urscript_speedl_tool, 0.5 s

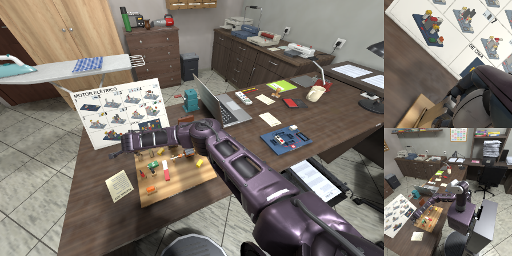R -259 544 374, -2 100 1, -39 -1 92, 12, tips 13 21 104, 13 56 105, 5 36 59, -8 34 53, -18 33 48. Base. Head -13 46. Camera 614, 0 72 70, 100 0 0

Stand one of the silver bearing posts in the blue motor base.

speedl(in_tool([-0.053, -0.076, -0.084, 0.00, 0.00, 0.00]), a=5)
rq_move(255)
set_thumb([0.000, 0.000, 0.000])
set_index([0.001, -0.002, -0.001])
set_middle([0.000, 0.000, -0.009])
set_ring([0.000, 0.000, -0.007])
set_little([-0.001, 0.002, -0.007])
set_base([0.000, 0.000, 0.000])
set_head([0.00, 0.00])
